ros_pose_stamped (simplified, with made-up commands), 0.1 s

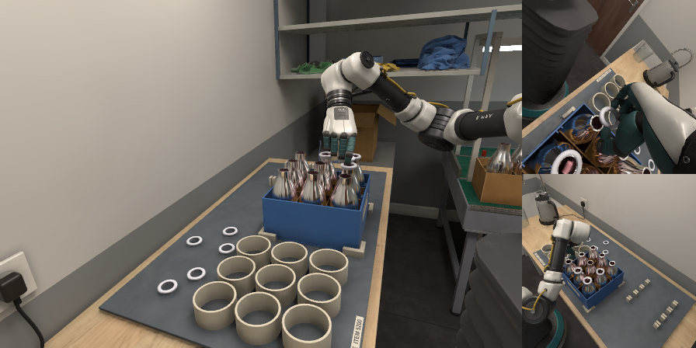R 363 -343 1143, 1 0 -100, -6 100 0, 21, tips 17 22 106, 17 72 107, 6 43 73, -10 41 64, -21 39 58. Base. Camera 408 422 1409, 20 -91 -36, -98 -20 -5
pose: {position: {x: 0.3632, y: -0.3432, z: 1.1434}, orientation: {x: -0.030, y: 1.000, z: 0.002, w: 0.003}}
gripper: {position: 0.0207}
thumb: {thumb_x: 0.0168, thumb_y: 0.0220, thumb_z: 0.1063}
index: {index_x: 0.0167, index_y: 0.0722, index_z: 0.1069}
middle: {middle_x: 0.0065, middle_y: 0.0432, middle_z: 0.0726}
ring: {ring_x: -0.0100, ring_y: 0.0407, ring_z: 0.0641}
little: {little_x: -0.0211, little_y: 0.0392, little_z: 0.0580}
base: {forward: 0.0000, left: 0.0000, turn_left: 0.000}

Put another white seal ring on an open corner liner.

pose: {position: {x: 0.3626, y: -0.3431, z: 1.1397}, orientation: {x: -0.030, y: 1.000, z: 0.002, w: 0.003}}
gripper: {position: 0.0200}
thumb: {thumb_x: 0.0168, thumb_y: 0.0222, thumb_z: 0.1062}
index: {index_x: 0.0166, index_y: 0.0718, index_z: 0.1068}
middle: {middle_x: 0.0065, middle_y: 0.0432, middle_z: 0.0727}
ring: {ring_x: -0.0100, ring_y: 0.0407, ring_z: 0.0642}
little: {little_x: -0.0215, little_y: 0.0391, little_z: 0.0581}
base: {forward: 0.0000, left: -0.0001, turn_left: 0.000}
